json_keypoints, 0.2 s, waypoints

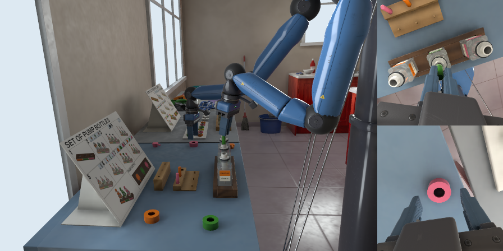R 572 -393 59, 1 0 -100, -26 -97 0, 66. L 410 2 193, 18 -10 -98, -50 -87 0, 11. Base. Camera 416 1052 499, 12 -96 -26, -99 -11 -5
{"right": {"points": [571.4, -392.8, 179.1, 583.0, -351.1, 59.2, 560.9, -434.6, 59.1]}, "left": {"points": [388.3, 14.0, 310.2, 402.0, -11.9, 192.8, 417.3, 14.9, 192.7]}, "base": [0.0, 0.0, 0.000]}

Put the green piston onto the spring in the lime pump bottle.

{"right": {"points": [571.4, -392.8, 179.1, 583.1, -351.1, 59.2, 561.0, -434.6, 59.1]}, "left": {"points": [388.5, 14.0, 304.9, 404.9, -7.3, 187.5, 414.9, 10.1, 187.4]}, "base": [0.1, 0.0, 0.000]}
